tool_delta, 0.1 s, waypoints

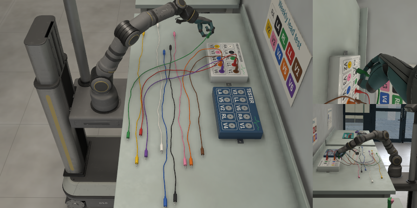R 253 955 1374, 38 77 -52, 87 -10 48, 1, tips 15 29 90, 15 48 91, 5 38 53. Base. Camera 1917, -1 72 69, 100 1 0

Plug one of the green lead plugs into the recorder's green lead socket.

R426536565496470486499t501508496i502492495m500500500 B500500500
